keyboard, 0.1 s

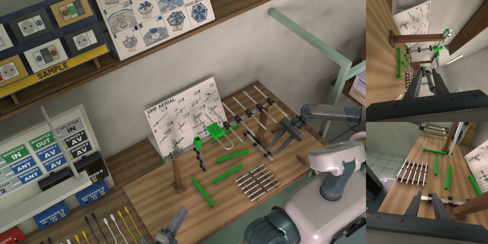R 355 1586 1114, -63 68 -37, -53 -3 85, 36. L -94 1507 751, 53 -14 84, -14 -99 -8, 34. Base. Camera 1666, -5 77 64, 100 6 0

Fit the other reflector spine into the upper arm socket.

R> a1 f1 w2
